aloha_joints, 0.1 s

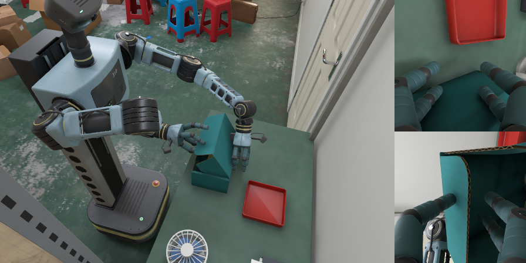R joints 112 -5 -138 125 21 -111 -31, 470 -34 192, 100 -3 -1, -1 0 -100, 35, tips 19 -12 129, 19 39 134, -19 40 135, -19 -55 132. L joints 72 11 -74 48 -84 61 -67, 624 -20 75, 12 -59 -80, -12 -81 57, 50, tips 19 33 131, 19 -33 131, -19 -33 131, -19 33 131. Torso joints 671. Base. Camera 583 -597 911, -15 63 -76, 97 25 1
[1.251, 0.193, -1.293, 0.846, -1.465, 1.068, -1.174, 0.45, 0.019, 0.033, 0.131, 0.019, -0.033, 0.131, -0.019, -0.033, 0.131, -0.019, 0.033, 0.131, 1.948, -0.089, -2.406, 2.184, 0.368, -1.939, -0.549, 0.32, 0.019, -0.012, 0.129, 0.019, 0.039, 0.134, -0.019, 0.040, 0.135, -0.019, -0.055, 0.132, 0.671, 0.000, 0.000, 0.000]

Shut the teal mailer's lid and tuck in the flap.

[1.251, 0.194, -1.296, 0.851, -1.469, 1.064, -1.166, 0.45, 0.019, 0.033, 0.131, 0.019, -0.033, 0.131, -0.019, -0.032, 0.132, -0.019, 0.033, 0.130, 1.952, -0.081, -2.406, 2.187, 0.368, -1.921, -0.552, 0.37, 0.019, -0.010, 0.129, 0.019, 0.048, 0.132, -0.019, 0.048, 0.133, -0.019, -0.063, 0.130, 0.671, 0.000, 0.000, 0.000]
